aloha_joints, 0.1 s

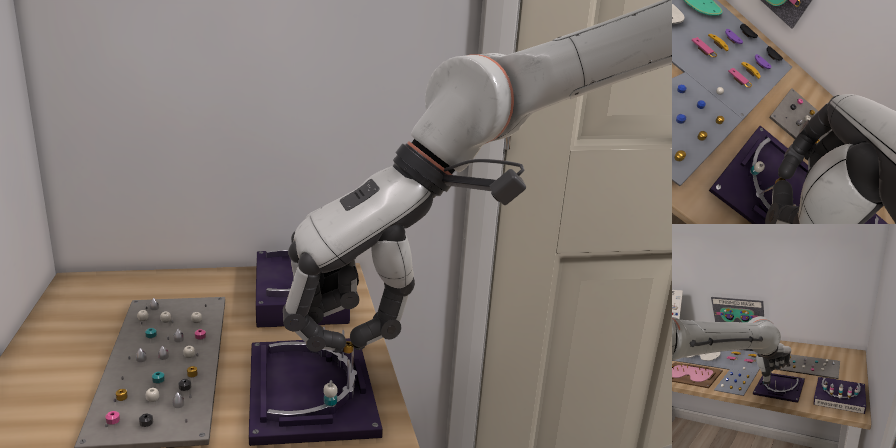R joints 35 -11 124 15 41 -53, 496 -213 64, 0 -1 -100, 99 -17 0, 0, tips 24 53 155, 27 78 157, 9 64 89, -15 61 79, -31 59 72. Torso joints 329. Base. Camera 737 351 440, -35 -87 -36, -93 37 1
[0.610, -0.187, 2.158, 0.270, 0.714, -0.925, 0.00, 0.024, 0.053, 0.155, 0.027, 0.078, 0.157, 0.009, 0.064, 0.089, -0.015, 0.061, 0.079, -0.031, 0.059, 0.072, 0.329, 0.000, 0.000, 0.000]

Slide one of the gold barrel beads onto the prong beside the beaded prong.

[0.608, -0.183, 2.166, 0.280, 0.700, -0.927, 0.00, 0.025, 0.058, 0.152, 0.027, 0.074, 0.154, 0.009, 0.064, 0.089, -0.015, 0.061, 0.079, -0.031, 0.059, 0.072, 0.329, 0.000, 0.000, 0.000]
